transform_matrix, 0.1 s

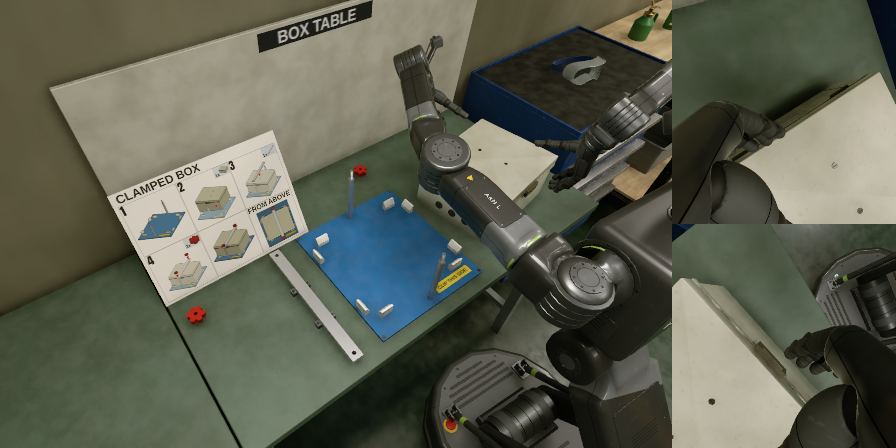R 336 -115 240, 78 24 -58, -48 -39 -79, 96, tips 15 -12 123, 21 106 124, 4 106 125, -12 106 122, -28 104 102. L 577 -3 256, -63 -57 -54, -69 8 72, 96, tips 15 10 124, 21 -102 125, 4 -104 125, -13 -104 122, -28 -102 103. Base. Camera -122 765 943, 57 -34 -75, -50 -87 1
right matrix: 0.414 -0.476 0.776 0.336 -0.891 -0.388 0.238 -0.115 0.187 -0.789 -0.585 0.240; gripper: 0.096; thumb: 0.015 -0.012 0.123; index: 0.021 0.106 0.124; middle: 0.004 0.106 0.125; ring: -0.012 0.106 0.122; little: -0.028 0.104 0.102
left matrix: 0.367 -0.689 -0.625 0.577 -0.819 0.079 -0.568 -0.003 0.441 0.721 -0.535 0.256; gripper: 0.096; thumb: 0.015 0.010 0.124; index: 0.021 -0.102 0.125; middle: 0.004 -0.104 0.125; ring: -0.013 -0.104 0.122; little: -0.028 -0.102 0.103
base: 0.000 0.000 0.000

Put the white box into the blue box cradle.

right matrix: 0.414 -0.477 0.775 0.337 -0.891 -0.386 0.239 -0.117 0.185 -0.790 -0.585 0.240; index: 0.021 0.105 0.124
left matrix: 0.368 -0.688 -0.626 0.578 -0.820 0.078 -0.567 -0.005 0.439 0.722 -0.535 0.255; index: 0.021 -0.104 0.125; middle: 0.004 -0.103 0.125; ring: -0.012 -0.104 0.122
base: -0.024 -0.032 0.105
